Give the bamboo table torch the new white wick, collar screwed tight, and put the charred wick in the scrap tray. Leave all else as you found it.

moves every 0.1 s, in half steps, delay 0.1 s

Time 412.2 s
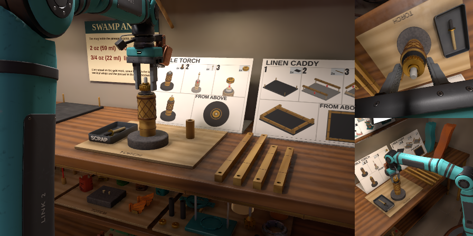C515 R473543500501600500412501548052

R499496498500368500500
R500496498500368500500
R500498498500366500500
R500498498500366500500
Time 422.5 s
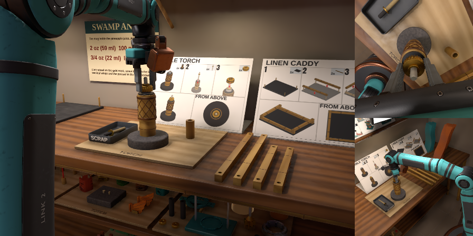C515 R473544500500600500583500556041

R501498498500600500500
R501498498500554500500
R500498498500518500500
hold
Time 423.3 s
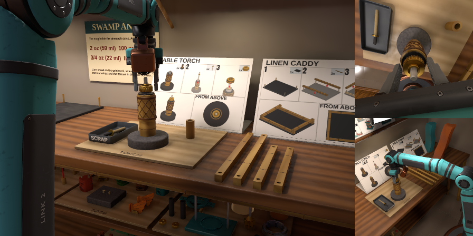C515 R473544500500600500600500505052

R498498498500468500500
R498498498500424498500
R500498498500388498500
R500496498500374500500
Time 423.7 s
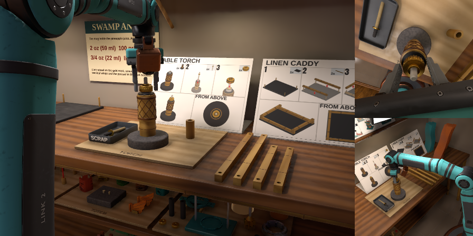C515 R473544500500600500595500531052

R501496498500372500500
R498498499500370500500
R499498499500370500500
R499498498500370500500
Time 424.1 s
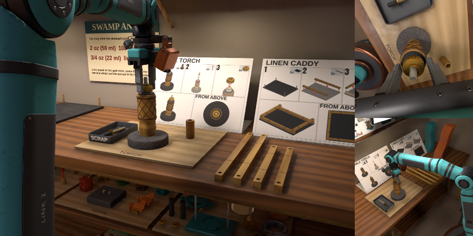C515 R473544500500600500543500590052

R499498498500372500500
R499498496502372500500
R500498498502372500500
R501496498502370501500
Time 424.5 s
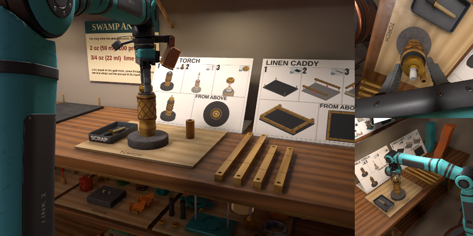C515 R473544500500600500465500594052

R501496498500370500500
R500498497500370500500
R499498498500372500500
R499498498500372500500
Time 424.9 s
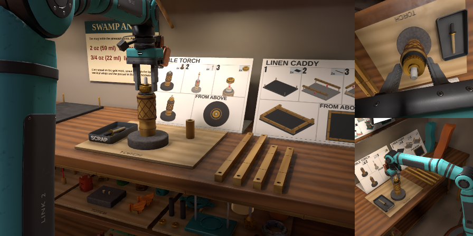C515 R473544500500600500408500540052

R499498498500370500500
R500498498500370500500
R500498498500370500500
R499496498500372500500
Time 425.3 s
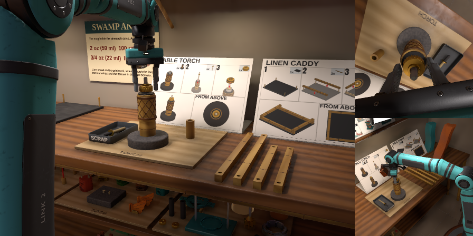C515 R473544500501600500408500461052

R499496497500372500500
R500496497500370500500
R500498497498370501500
R499498498498370501500
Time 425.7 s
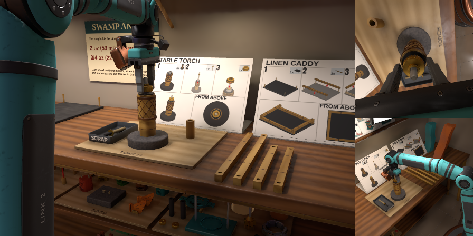C515 R473544500501600500464501407052

R500498500500396500500
R500498498500438500500
hold
hold
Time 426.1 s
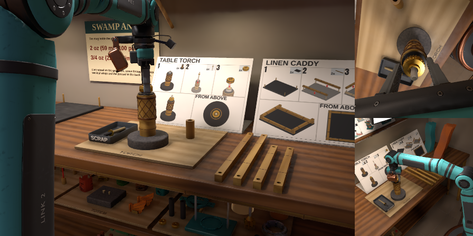C515 R473544500500600500520500402052

hold
R500498500500500500460
R500498498500500500460
R500498498500500500460
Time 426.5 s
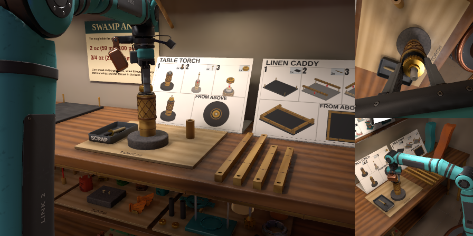C515 R473544500500600500521500402041

R498498498500500500490
R498498498500508500490
R498498498500546500490
R500498498500588500500
R500498498500618500500
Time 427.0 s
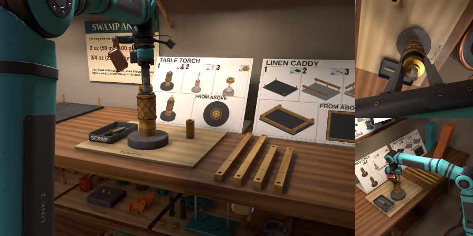C515 R473544500500600500513500401041

R500498498500628500500
R500498498500630500500
R499498498500630500500
R499500498500630500500
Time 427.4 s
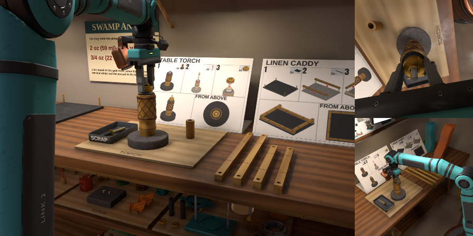C515 R473544500500600500441500419041

R499500499500630500500
R498500499500630500500
R500500500500630500500
R500500498500630500500
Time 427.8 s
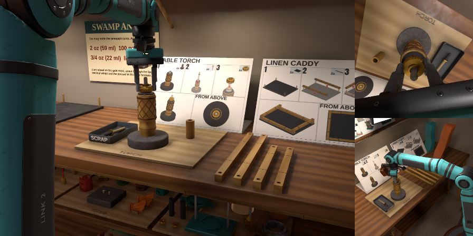C515 R473544500500600500401500487041

R500500498500630500500
R499500498500630500500
R499500498500630500500
R500500500500630500500
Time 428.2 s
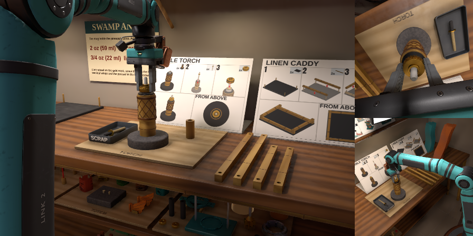C515 R473544500500600500422500563041

R500500500500630500500
R501502498500630500500
R501502498500622500500
R500502498500608500500
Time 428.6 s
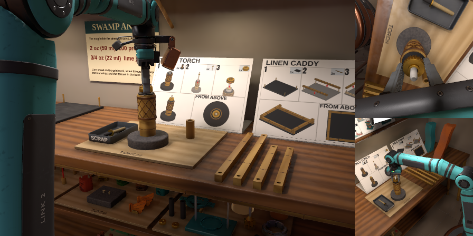C515 R473544500500600500492500600041

R500502498500594500500
R499502498500586500500
R499502498500584500500
R501502497500584500500
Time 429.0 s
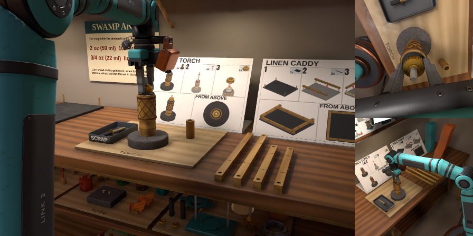C515 R473544500500600500552500585041

R500502497500572500500
R500502497500544500500
R498500499500520500500
hold
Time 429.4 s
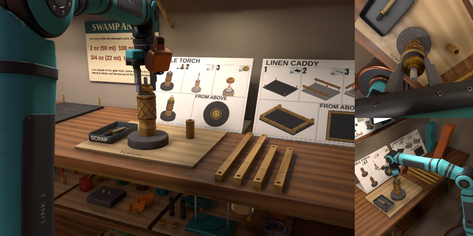C515 R473544499500600500583500556041

hold
R500500500500502500529
hold
R501500498500502500500
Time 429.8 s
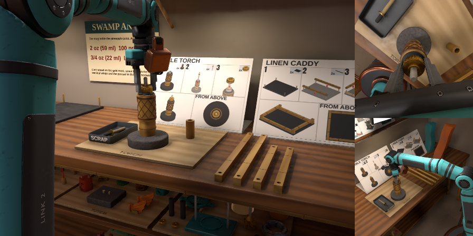C515 R473544500500600500584500555053

hold
R499494497
R498478499
R498458499
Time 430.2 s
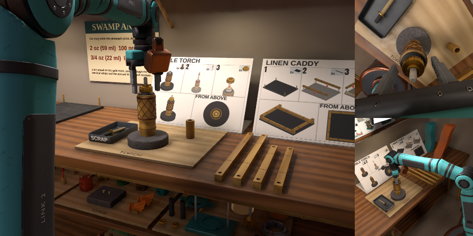C515 R473545500500600500584500554070

R498434496508492498500
R498418492519480496500
R497412476538460486500
R493418461555442478500
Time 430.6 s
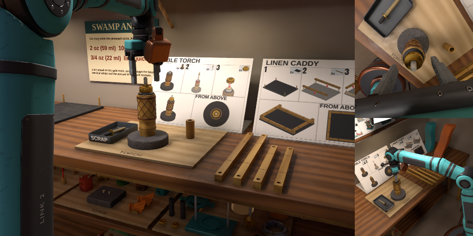C515 R473535500501600505582497558070

R489434450560438471500
R489450448555444470500
R492466460540462476500
R495476472525476484500
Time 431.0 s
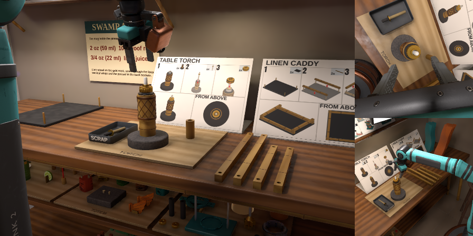C515 R472523492508592538555464576070

R496484483513490491500
hold
hold
hold
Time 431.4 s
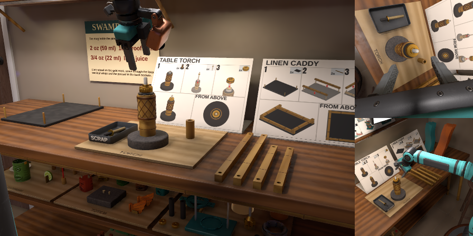C515 R471520489510587549544452576070

hold
hold
hold
hold
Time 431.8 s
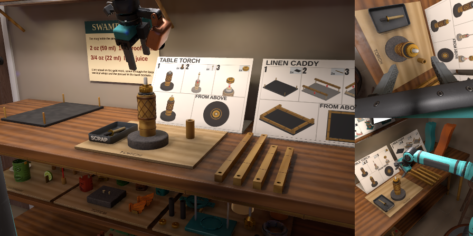C515 R471520489510586549544452576070

hold
hold
hold
hold
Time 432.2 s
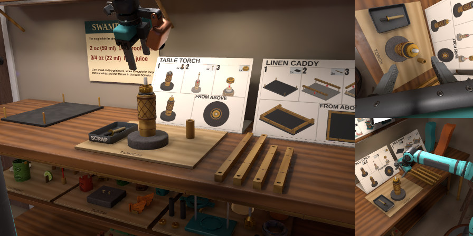C515 R471520489510586549544452576070

done
